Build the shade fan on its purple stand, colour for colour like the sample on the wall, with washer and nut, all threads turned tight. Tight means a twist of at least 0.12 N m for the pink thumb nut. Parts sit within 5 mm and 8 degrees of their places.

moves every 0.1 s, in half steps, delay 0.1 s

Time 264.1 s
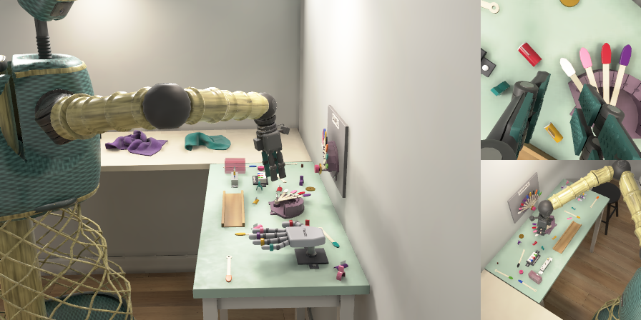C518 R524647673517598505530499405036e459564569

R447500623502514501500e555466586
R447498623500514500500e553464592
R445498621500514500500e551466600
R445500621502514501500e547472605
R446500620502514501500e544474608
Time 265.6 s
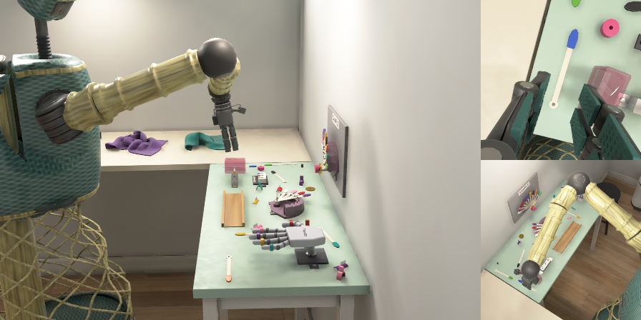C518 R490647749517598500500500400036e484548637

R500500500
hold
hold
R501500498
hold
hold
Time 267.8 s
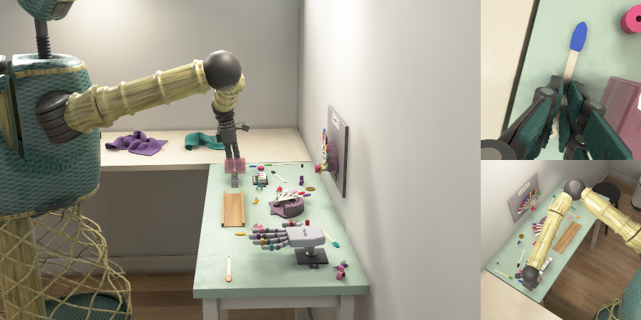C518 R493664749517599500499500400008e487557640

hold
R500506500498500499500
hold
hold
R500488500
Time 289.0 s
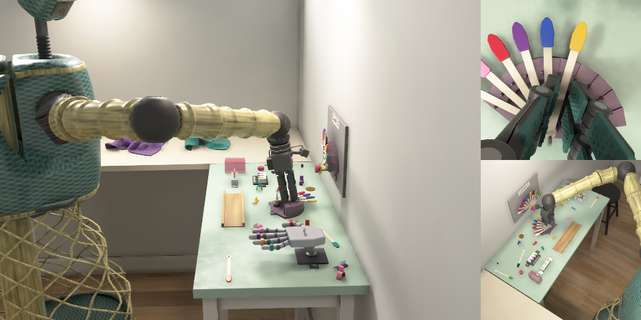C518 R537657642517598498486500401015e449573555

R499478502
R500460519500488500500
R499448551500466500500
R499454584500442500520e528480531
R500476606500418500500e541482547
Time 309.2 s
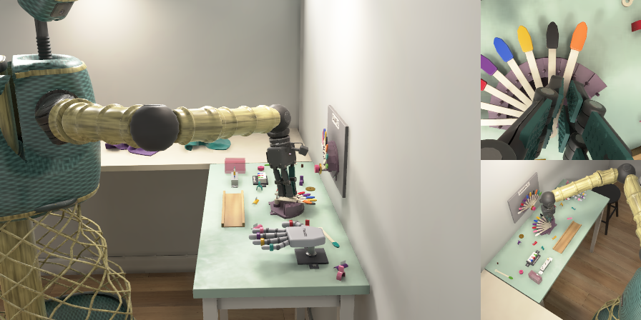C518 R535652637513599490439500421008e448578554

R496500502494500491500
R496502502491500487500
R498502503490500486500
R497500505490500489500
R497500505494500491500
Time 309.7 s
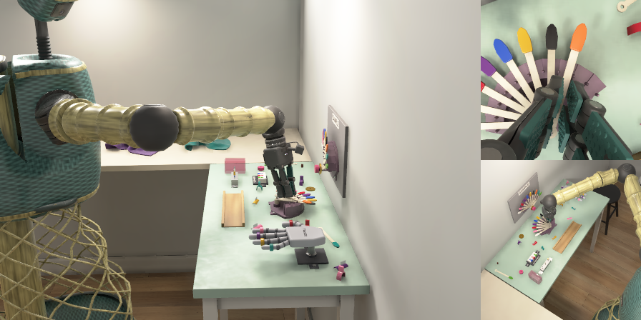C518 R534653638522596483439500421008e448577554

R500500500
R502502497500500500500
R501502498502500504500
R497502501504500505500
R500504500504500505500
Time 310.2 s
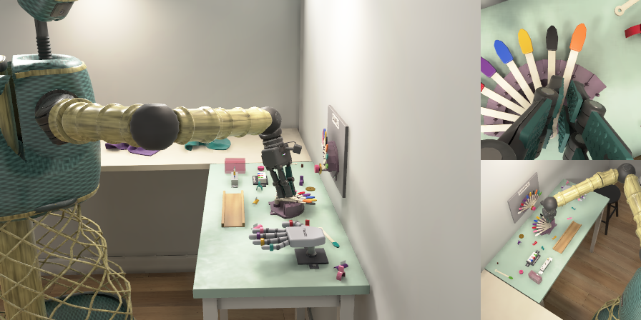C518 R534653638523596482439500421008e448577554

R503504499504500505500
R503508499506500509500
R501512498509500513500
R501512498508500510500
R500508500504500505500
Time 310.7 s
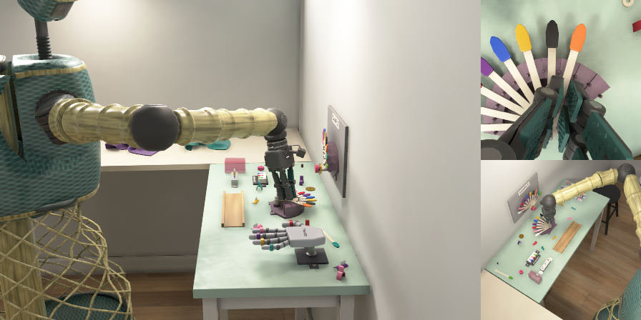C518 R534656637515598488439500421008e449578554

hold
hold
R499502502500500500507
R499500502
hold
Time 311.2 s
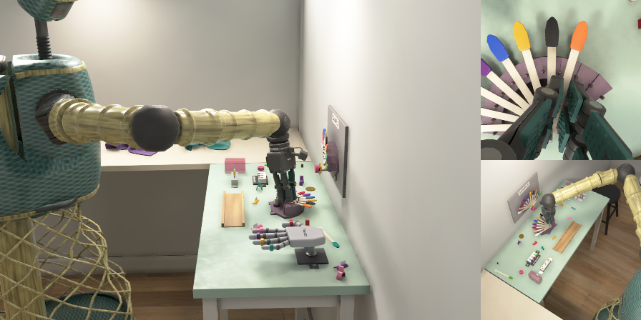C518 R534656637514599490439500421014e449578554

hold
R500498500
R500486500
R496470500
R479458489
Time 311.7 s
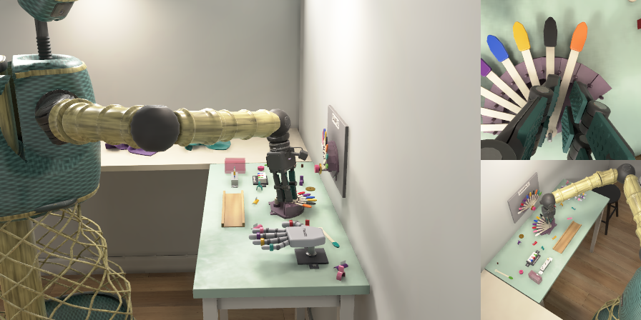C518 R535654637514599490439500421015e448577554

R458454473500502500527
R438470445500516500500
R434490421500532500500
R465500401499550502500
R509500395499564502500
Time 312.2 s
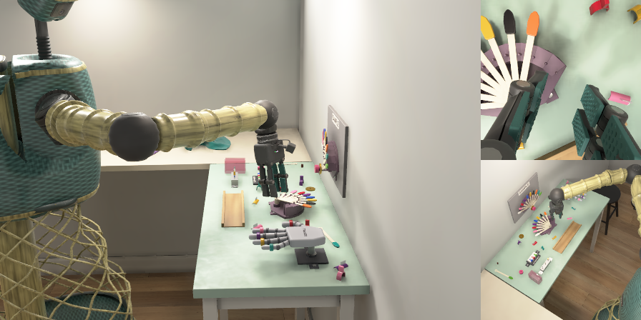C518 R522647623512599488427501432042e432584541

R557500406499562502500
R585500421499552502500e529494518
R601500436498540499500e547480534
R612504442498530499500e556478542
R611504451498516499500
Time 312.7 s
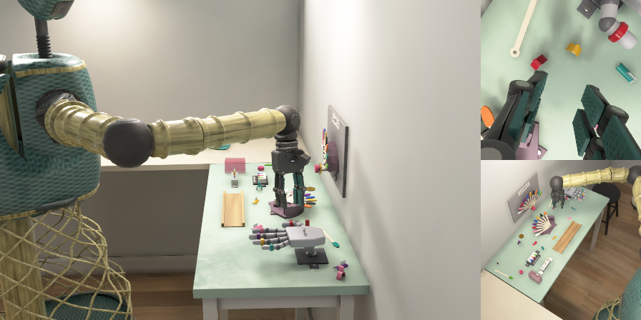C518 R540648601504599484404500472042e439581546

R596510463
R564518476
R532520490
R511512497
hold
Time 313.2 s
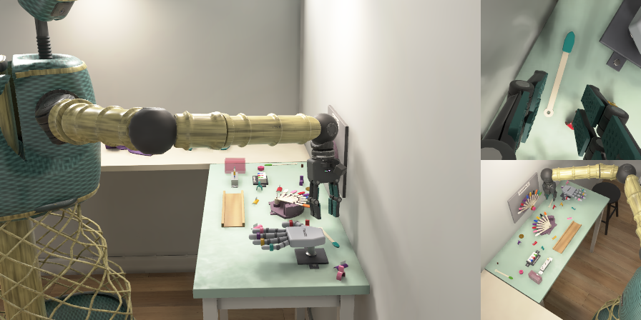C518 R558652593503599483403499476042e448579553

R500498504
hold
hold
hold
R498498503
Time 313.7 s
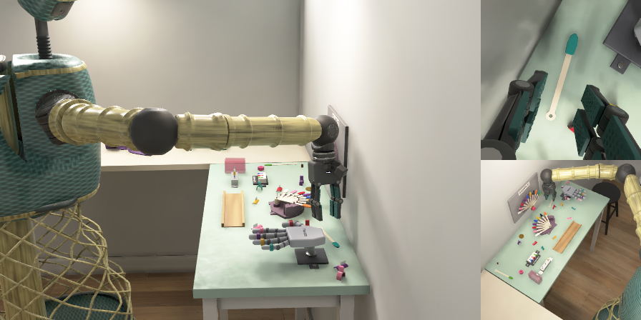C518 R558652594504599483403500476042e448579553

R498498503
R498498503
hold
hold
hold
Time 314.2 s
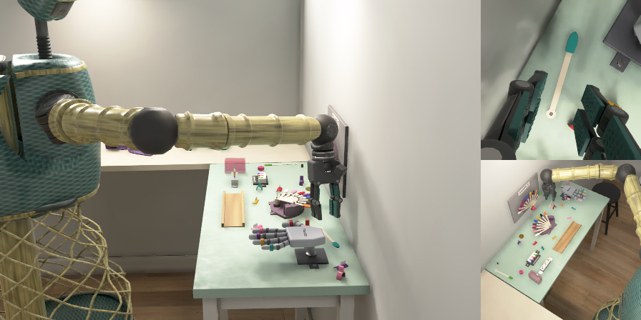C518 R558652594504598483403500476042e448579553

R500514500500500500473
R501530498
R501546498
R500552500
R499542502
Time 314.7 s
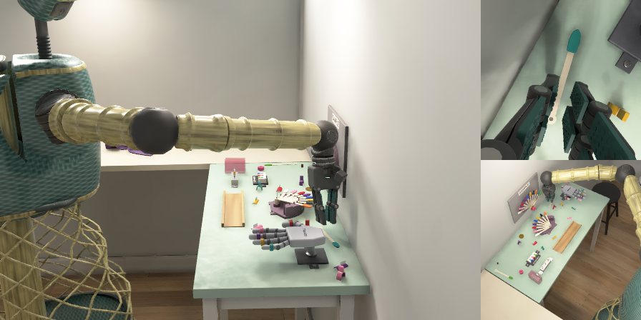C518 R558659594504598483403500476015e449580554

R499526502
R498512503
R498506503
hold
R498506503500500500493
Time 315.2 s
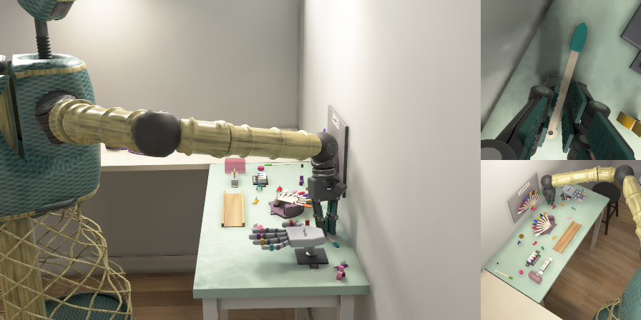C518 R558664594504599483403500476015e450581555

hold
hold
hold
R498504499500500500497
R499504497
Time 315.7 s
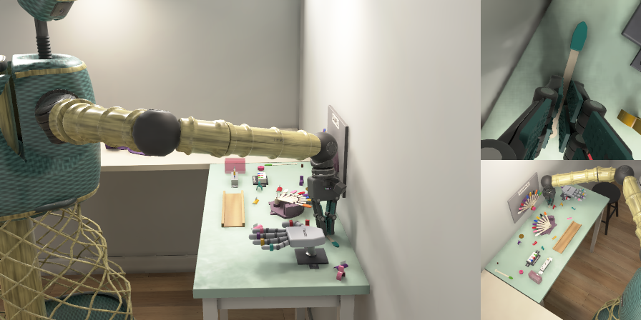C518 R558664594504599484403500476008e449581554

hold
hold
R500488500
R497466501e496500495
R483434513498498499500
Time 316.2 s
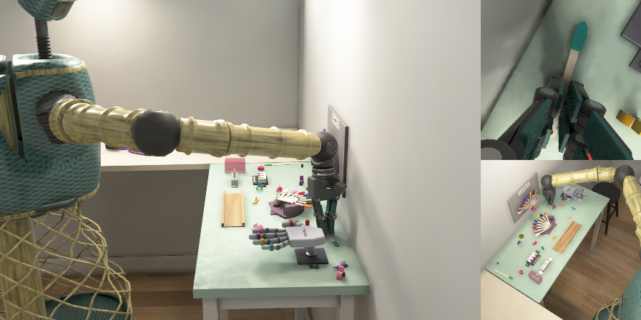C518 R558662594504599484403500476008e449581554

R461416528498494499500
R435426551500488500500
R417454573499480502500
R410478590499474502500
R417492599499470502500e486508489
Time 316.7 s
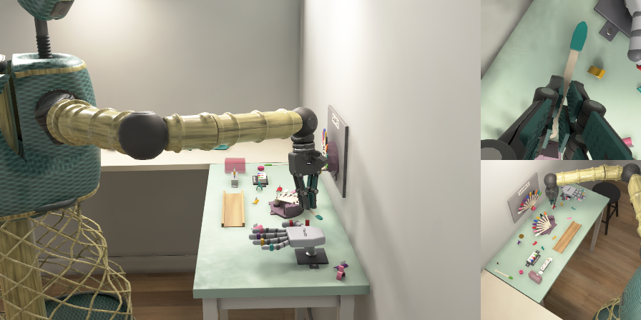C518 R542648608507598484407500462008e441579548

R433498600499468502500e500504500
R451500594500470500500e511498509
R470502582502476501500e520492517
R484508563501482503500e522492518
R496512537502490501500
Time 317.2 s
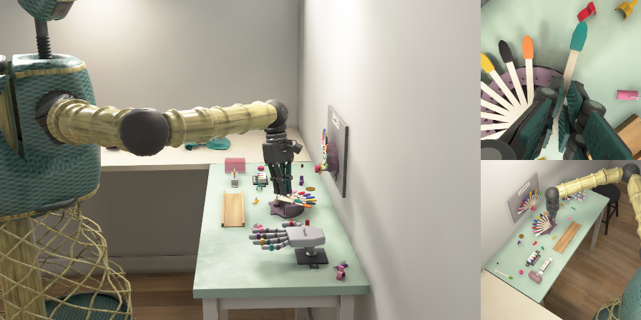C518 R530647631511598485419500441008e444578550

R502514515502494501500
R500510504502498501500
hold
hold
hold
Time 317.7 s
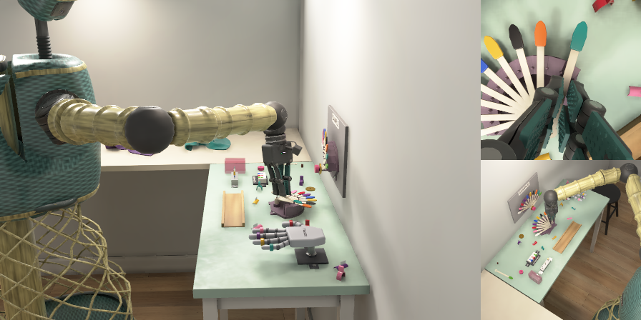C518 R530649633510598486420500440008e445578551

R508502510
R516506512
R514508511
R508504510
R503502507
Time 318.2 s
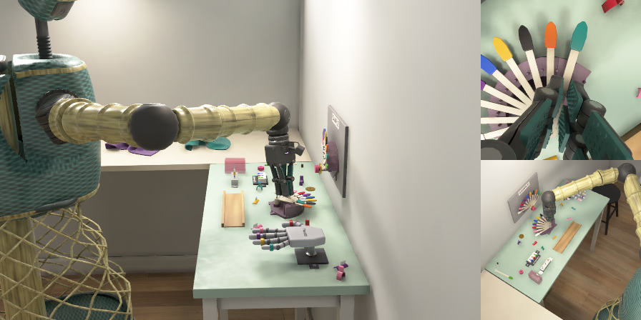C518 R533651635510598486420500440008e448577554

R501504503
hold
R498502499
R499502502
R498500503
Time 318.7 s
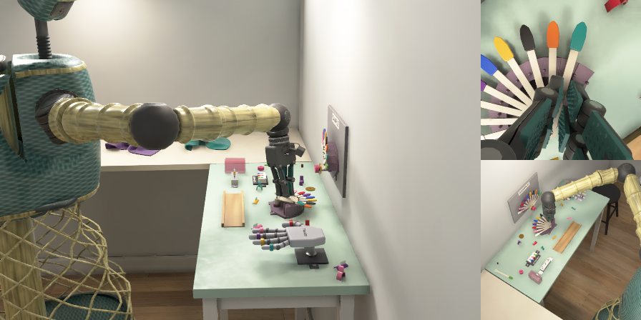C518 R533652636510598486420500440008e449577554

R501500503
hold
R502500501
R501502498
hold
hold
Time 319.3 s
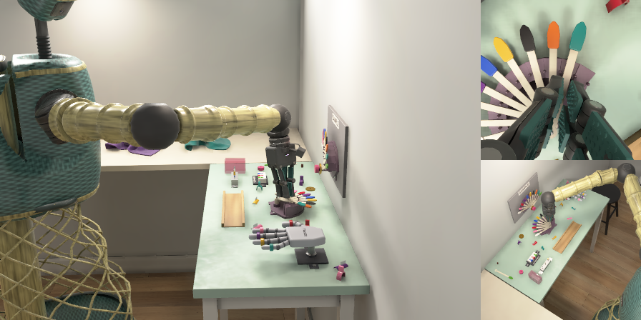C518 R533652635510599486420500439008e449577554

hold
R498498503497500498500
R497498505493500493500
R497500505487500490500
R497502505486500489500
R499502506489500491500
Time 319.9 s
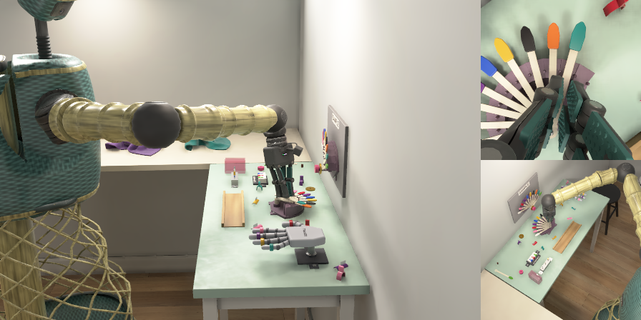C518 R533653636516596479420500439008e450576556

R499502506493500496500
R501500503497500498500
R500500500
R498500499502500501500
R497502501505500503500
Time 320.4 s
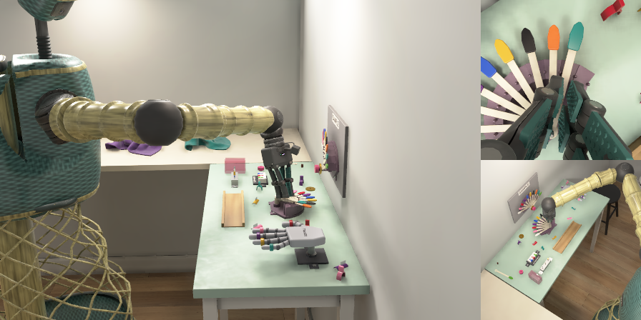C518 R532653636518595476421500439008e450575556

R499504502507500504500
R502504501508500505500
R502508501511500509500
R500512500514500511500
R500510500
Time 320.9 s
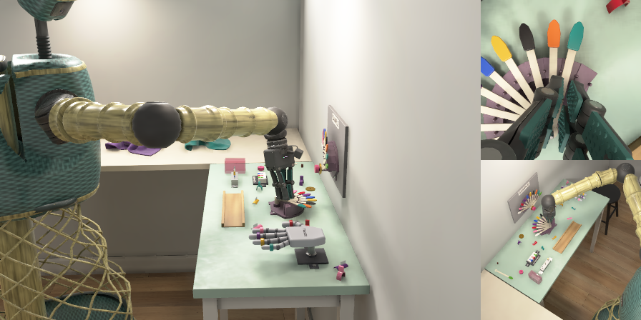C518 R533655636511598485421500439008e449577555

R499504502503500502500
R499500502
hold
R499500502500500500507
hold
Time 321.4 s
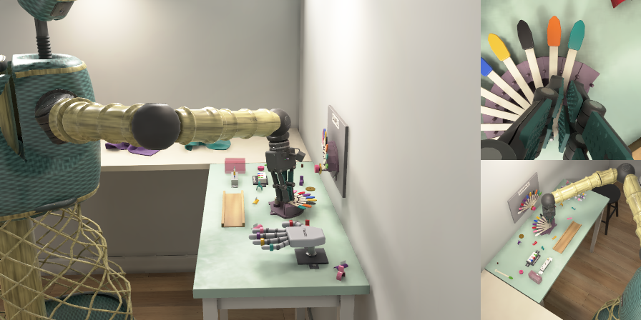C518 R533656636510599486421500439010e449577555

hold
hold
R500494500
R499482502
R497468508500496500500e498500499
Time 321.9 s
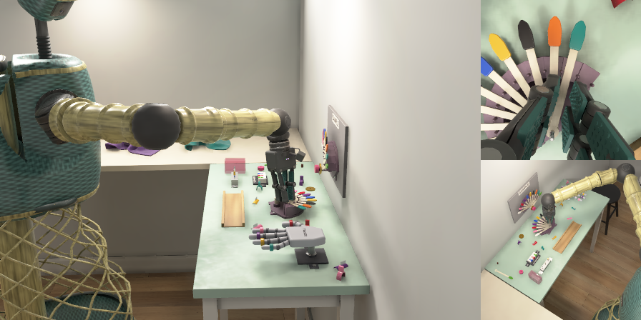C518 R533654636510599486421500439015e449577555

R493460541500470500500
R491462579500442500521
R490474607500416500500
R489490616501402503500e537484539
R491498612501396503500e539492543
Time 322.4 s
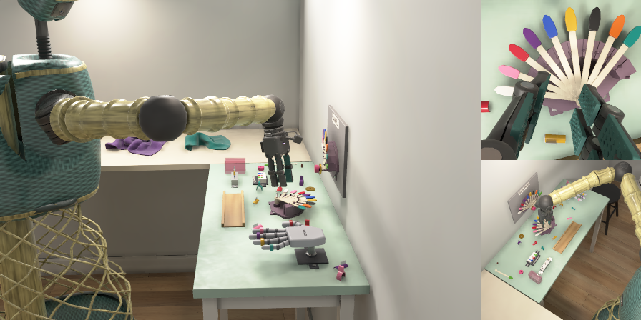C518 R531647657515599494467500406036e455572562

R496502604501396503500e540492546
R500502599501394503500e539492548
R500500599501394503500e539492550
R500500594501396503500e540496553
R504500592499396502500e543498560
